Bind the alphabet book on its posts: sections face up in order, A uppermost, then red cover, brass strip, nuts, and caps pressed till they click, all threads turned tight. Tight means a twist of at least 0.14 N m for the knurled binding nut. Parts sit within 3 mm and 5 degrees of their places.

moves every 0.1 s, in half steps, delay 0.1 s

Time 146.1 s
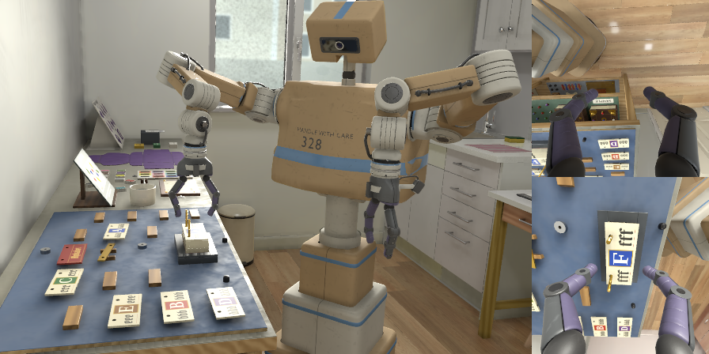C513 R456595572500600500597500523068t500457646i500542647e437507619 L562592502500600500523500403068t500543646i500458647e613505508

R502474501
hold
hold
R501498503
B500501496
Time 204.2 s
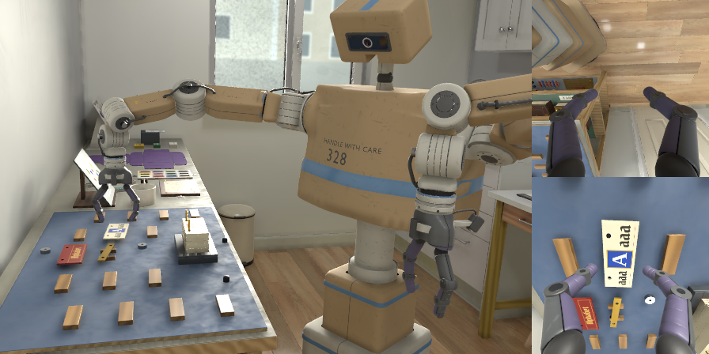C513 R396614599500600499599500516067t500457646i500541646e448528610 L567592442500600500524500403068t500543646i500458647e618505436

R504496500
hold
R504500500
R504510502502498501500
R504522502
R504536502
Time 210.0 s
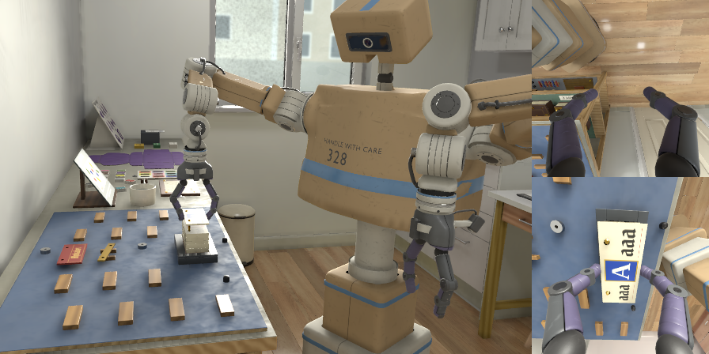C513 R456602572500600501597500523053t500465646i500535646e453513621 L567592442500600500524500403068t500543646i500458647e618506436

hold
R502498501
R502508501
R502518501
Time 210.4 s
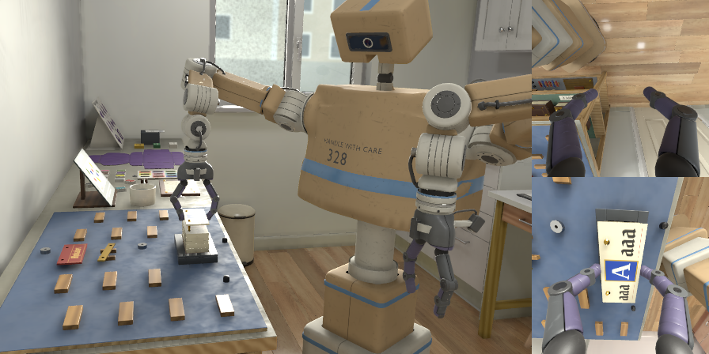C513 R456602571500600501597500523053t500465646i500535646e453513620 L567592442500600500524500403068t500543646i500458647e618506436

R502522501
R502518501t500505499i500492499
R502512501t500502500i500497500
R502504501t500499500i500501500
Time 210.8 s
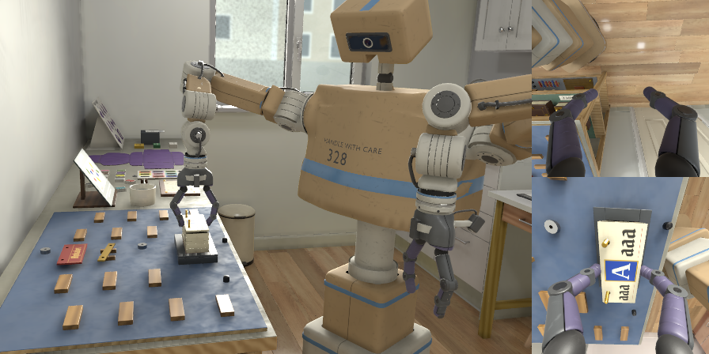C513 R456607572500600501597500523054t500465646i500535646e452515619 L567592442500600500524500403068t500543646i500458647e618506436

R502500501t500497500i500503500
Rt500495500i500505500
Rt500493500i500506500
Rt500496500
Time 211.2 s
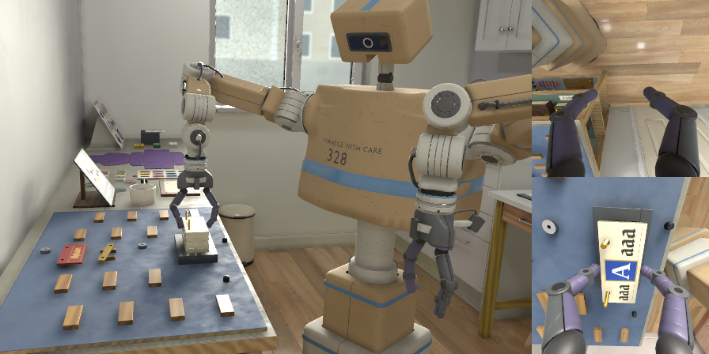C513 R456607571500600501597500523061t500461646i500539647e452516619 L567592442500600500524500403068t500543646i500458647e618506436

hold
R502494501i500501500
R502484501
R502470501
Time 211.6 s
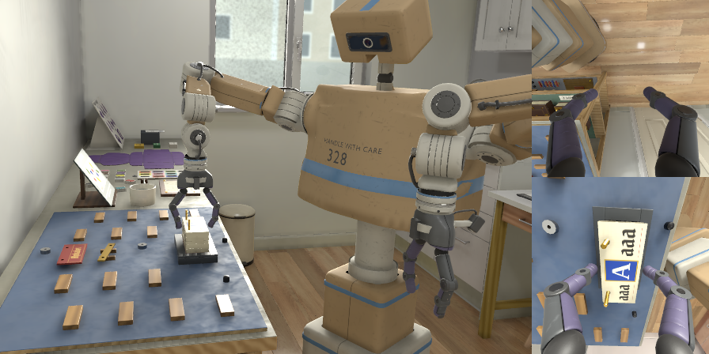C513 R456607571500600501597500523068t500458646i500542647e452515620 L567592442500600500524500403068t500543646i500458647e618506436

R504448502
R504432502e513464509
R502440501
R502458501
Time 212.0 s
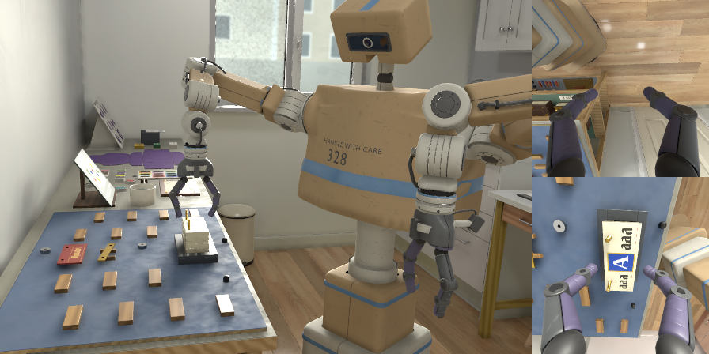C513 R456596571500600500597500523068t500458646i500542647e454509622 L567592442500600500524500403068t500543646i500458647e618506436

R502480501
hold
hold
hold
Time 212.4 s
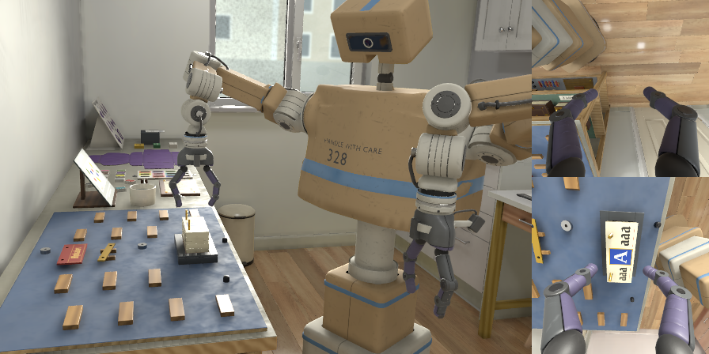C513 R456592571500600501597500523068t500458646i500542647e455508622 L567592442500600500524500403068t500543646i500458647e618506436

B500500501
B497497506
B490491515
B483484525
B477477535
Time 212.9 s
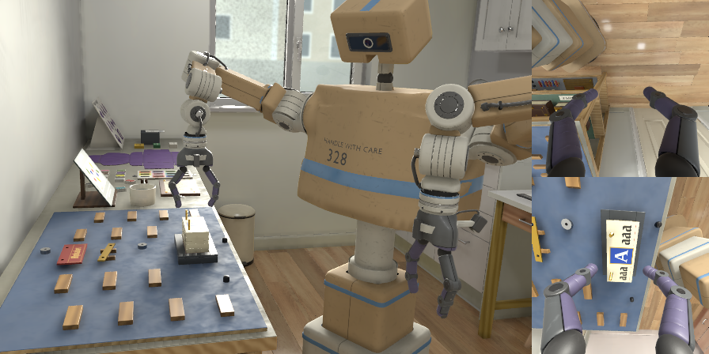C513 R456593571500600501596500526068t500458646i500542647e452508623 L571593444500600500527500404068t500543646i500458647e624506444

B472472545
B467466554
B463461560
B460458565
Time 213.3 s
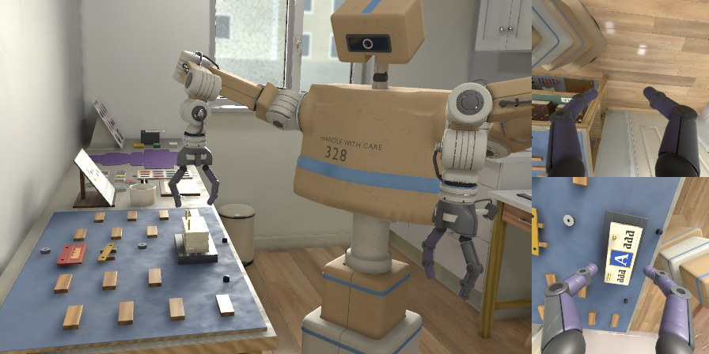C513 R455592573500600501592500539068t500458646i500542647e444508623 L587592463500600500540500408068t500543646i500458647e639506471

R499498502 B456454571
B456454572
B456454572
B457454571
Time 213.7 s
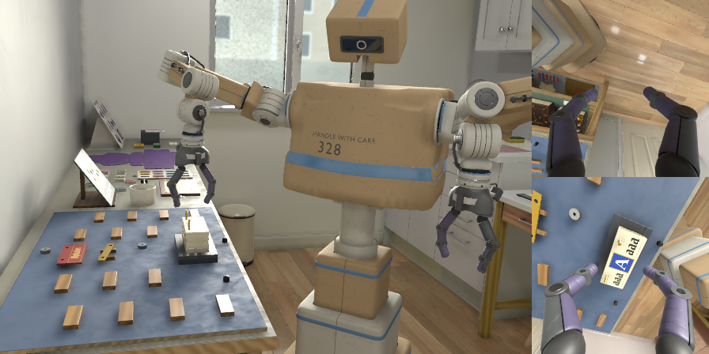C513 R453592575499600501582500557068t500458646i500542647e432508620 L604592494500600499557500418068t500543646i500458647e655506513

B458455569
B462460562
B464463558
B469469549
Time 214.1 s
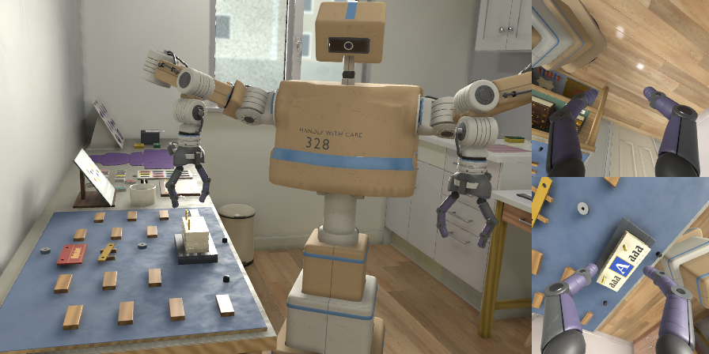C513 R451592575499600501570500572068t500458646i500542647e422508617 L615592526500600500572500431068t500543646i500458647e661506553

B474474541
B481481530
B488488519
hold
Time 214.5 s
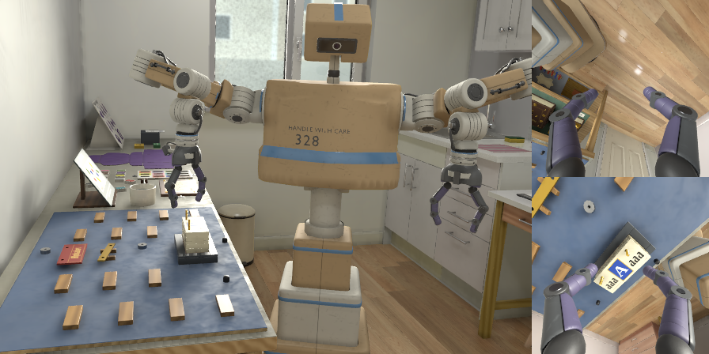C513 R449593576500600500561500579068t500458646i500542647e417508614 L618592545500600499579500439068t500543646i500458647e661506573

hold
hold
hold
hold
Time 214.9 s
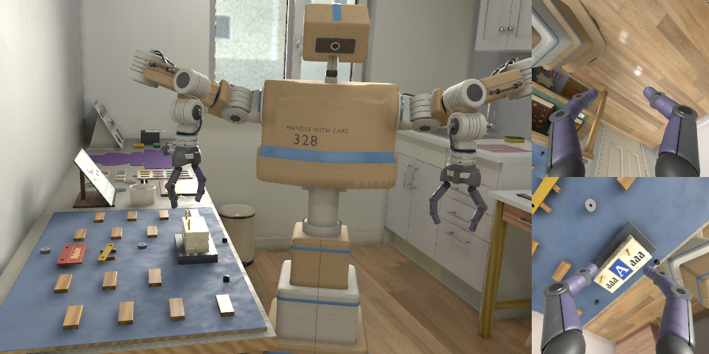C513 R450593575499600501561500580068t500458646i500542647e417508614 L618593545500600500580500440068t500543646i500458647e661506574

hold
hold
hold
R487498498498504499500
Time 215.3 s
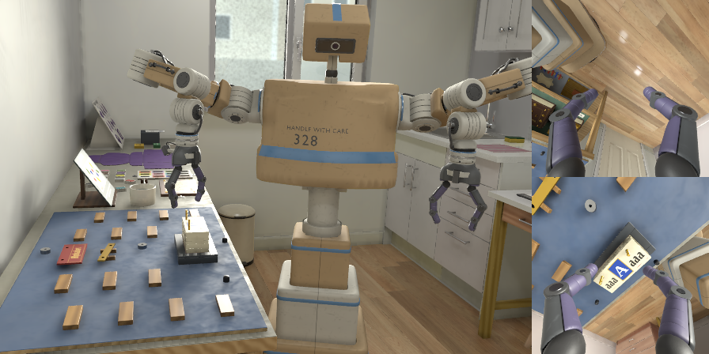C513 R450592576499600500561500580068t500458646i500542647e417508614 L618592546500600500580500440068t500543646i500458647e661506574

R468502492498510499500
R440508485496518500500
R417516478494524499500
R405522474492526498500
